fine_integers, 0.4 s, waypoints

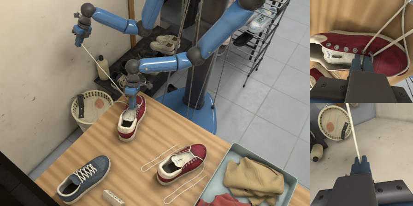R 406 -573 988, 34 -25 -91, 92 -12 37, 5. L 528 -108 881, 35 18 -92, -90 -21 -39, 9. Base. Camera 1162 424 2039, -50 -31 -81, -55 84 2
40569,-57267,98840,20755,17528,1340,469,52845,-10832,88118,-21801,16984,-2430,928,0,0,0

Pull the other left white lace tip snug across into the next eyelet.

40598,-57316,98808,20754,17553,1329,0,52849,-10944,87889,-21801,16988,-2423,20,-5,7,-1
